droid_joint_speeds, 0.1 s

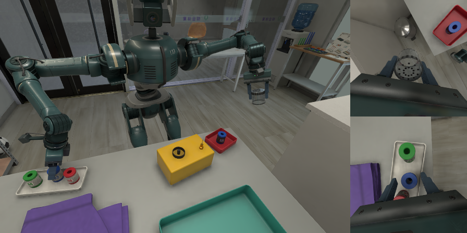R joints 66 101 -86 119 -118 80 118, 286 -547 63, -1 -40 -92, -100 5 -1, 62. L joints 133 70 -122 116 -93 81 165, 455 351 237, 35 11 -93, -78 -51 -36, 59. Torso joints 364. Base. Camera 838 -356 615, -68 43 -60, 51 86 4

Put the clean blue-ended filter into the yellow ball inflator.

[-0.12, -0.08, -0.12, -0.05, -0.12, -0.17, 0.14, 0.47, 0.00, 0.00, 0.00, 0.00, 0.00, 0.00, 0.00, 0.57, 0.000, 0.000, 0.000, 0.00]
